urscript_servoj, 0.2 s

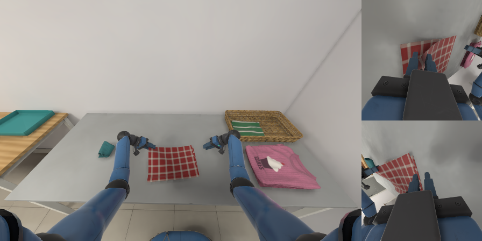R joints 12 31 63 42 -93 -7, 640 -185 863, 15 65 -74, 2 -75 -66, 16. L joints 15 30 64 42 -93 -10, 638 207 861, 18 -65 -74, -4 -76 65, 20. Torso joints 668. Base. Head 0 42. Camera 114 0 1601, 74 0 -67, 0 -100 0
servoj([0.2153, 0.5477, 1.0993, 0.7371, -1.6241, -0.1298]) # right
rq_move(211) # right
servoj([0.2544, 0.5320, 1.1219, 0.7339, -1.6235, -0.1773]) # left
rq_move(200) # left
set_torso([0.668])
set_base([0.000, 0.000, 0.0000])
set_head([-0.0004, 0.7337])

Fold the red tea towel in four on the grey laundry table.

servoj([0.2303, 0.5492, 1.1390, 0.7398, -1.6666, -0.1124]) # right
servoj([0.2724, 0.5370, 1.1695, 0.7350, -1.6768, -0.1508]) # left
set_base([0.000, 0.000, -0.0001])
set_head([-0.0004, 0.7358])
